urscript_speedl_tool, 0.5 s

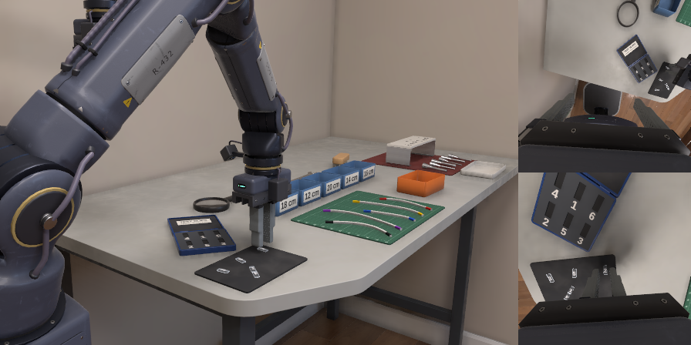R 9 329 887, 0 100 -1, 63 0 78, 19. L -277 70 970, 0 100 0, 90 0 -44, 110. Camera 358, 0 23 97, 100 -1 0

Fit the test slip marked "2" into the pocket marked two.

speedl(in_tool([0.001, 0.002, 0.010, 0.00, 0.00, 0.00]), a=5) # right
rq_move(212) # right
speedl(in_tool([0.000, 0.000, -0.001, 0.00, 0.00, 0.00]), a=5) # left
rq_move(0) # left
